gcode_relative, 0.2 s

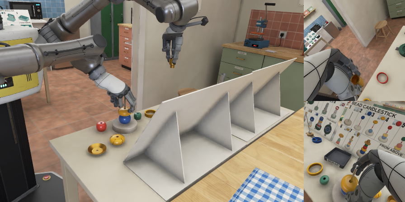R 571 149 96, 0 34 -94, 100 0 0, 51, tips 13 15 134, 26 81 135, 8 83 135, -11 47 60. L 652 375 249, 1 0 -100, 72 -69 0, 20, tips 15 -28 134, 27 -64 136, 7 -65 135, -11 -47 60. Base. Camera 1055 -493 473, -45 80 -40, 86 51 5

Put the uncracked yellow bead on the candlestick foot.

T1 G91 G1 X-13.7 Y-15.7 Z13.2 A-3.8 B0.7 C-3.6 S65.6
T1 M100 (thumb) -0.6 -4.2 0.0
T1 M100 (index) 0.0 6.8 0.0
T1 M100 (middle) 0.0 5.8 -0.2
T1 M100 (ring) 0.0 -2.2 5.7
T2 G91 G1 X0.1 Y-0.5 Z0.1 A0.0 B0.0 C0.0 S5.1
